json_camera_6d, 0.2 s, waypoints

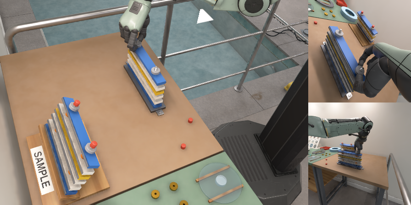R -66 -207 1067, -8 65 75, -51 62 -59, 10, tips 20 35 128, 29 76 131, 8 53 77, -14 51 68. Base. Camera 812, 9 -65 -75
{"arm": {"position": [-0.066, -0.207, 1.067], "rotation": [0.857, 0.433, -0.280, -0.508, 0.623, -0.595], "gripper": 0.010, "thumb": [0.020, 0.035, 0.128], "index": [0.029, 0.076, 0.131], "middle": [0.008, 0.053, 0.077], "ring": [-0.014, 0.051, 0.068]}, "base": [0.000, 0.000, 0.000]}

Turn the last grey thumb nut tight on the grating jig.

{"arm": {"position": [-0.064, -0.206, 1.067], "rotation": [0.651, 0.609, -0.453, -0.754, 0.447, -0.481], "gripper": 0.000, "thumb": [0.025, 0.053, 0.120], "index": [0.028, 0.056, 0.120], "middle": [0.008, 0.053, 0.076], "ring": [-0.014, 0.051, 0.068]}, "base": [0.000, 0.000, 0.000]}
